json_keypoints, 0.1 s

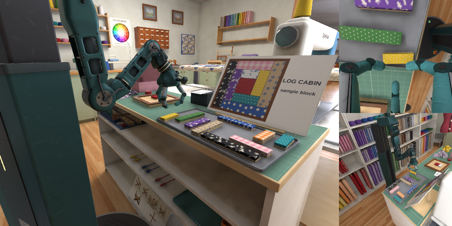R 340 -156 59, 0 -1 -100, -59 80 -1, 51, tips 0 -34 138, 29 17 138, -29 17 138. Base. Camera -315 -451 261, 87 39 -31, 41 -91 -1
{"arm": {"points": [339.9, -155.5, 179.3, 361.0, -184.7, 59.5, 319.1, -127.7, 59.2], "thumb": [0.0, -33.7, 138.4], "index": [29.2, 16.8, 138.3], "middle": [-29.2, 16.8, 138.2]}, "base": [0.0, 0.0, 0.000]}

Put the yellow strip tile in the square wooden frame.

{"arm": {"points": [332.0, -165.0, 161.3, 353.2, -193.1, 41.3, 310.6, -136.4, 41.4], "thumb": [0.0, -34.1, 138.7], "index": [29.0, 17.2, 138.6], "middle": [-29.0, 17.2, 138.4]}, "base": [-0.1, 0.0, 0.000]}
